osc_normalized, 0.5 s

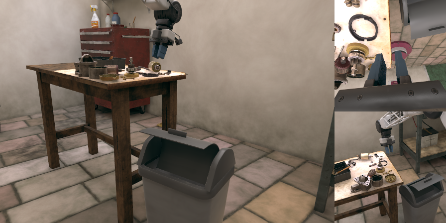R 1079 108 797, -34 -3 -94, 9 -100 0, 20. Camera 305 -675 862, 70 66 -28, 69 -73 1

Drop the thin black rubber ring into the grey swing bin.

[0.054, 0.180, -0.091, 0.000, 0.000, 0.000, 0.57]
